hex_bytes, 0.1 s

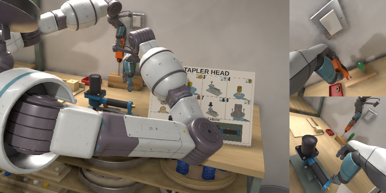R -45 429 1242, -3 100 4, -15 -4 99, 75, tips 22 10 153, 34 106 155, 9 106 154. L -119 353 1651, -2 100 -1, -18 -2 -98, 35, tips 24 -30 153, 33 -85 155, 9 -85 154. Base. Camera 594, 2 37 93, 100 -6 0

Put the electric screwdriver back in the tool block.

8008008008008008005E08008008008008008008008008008007F8890800800800D4B800800800800800800800800800800800800
